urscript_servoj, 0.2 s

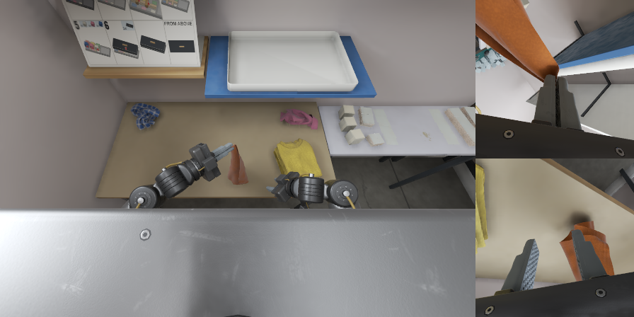R joints -11 14 -9 120 -70 -62 43, 340 -144 910, 35 35 -87, -71 71 0, 40. L joints -7 23 -32 124 -17 -19 -26, 411 30 1089, 63 -76 -13, 59 37 72, 2. Torso joints 942. Base. Head 0 64. Camera 112 1 1617, 44 0 -90, 0 -100 0
servoj([-0.1870, 0.2473, -0.1547, 2.0964, -1.2184, -1.0739, 0.7546]) # right
rq_move(161) # right
servoj([-0.1160, 0.4057, -0.5559, 2.1676, -0.2960, -0.3252, -0.4621]) # left
rq_move(251) # left
set_torso([0.942])
set_base([0.000, 0.000, 0.0000])
set_head([0.0012, 1.1160])

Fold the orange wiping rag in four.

servoj([-0.1786, 0.2447, -0.1585, 2.0907, -1.2308, -1.0814, 0.7773]) # right
servoj([-0.0844, 0.3988, -0.5527, 2.1142, -0.3074, -0.3587, -0.4192]) # left
rq_move(255) # left
set_base([0.000, 0.000, 0.0002])
set_head([0.0011, 1.1148])
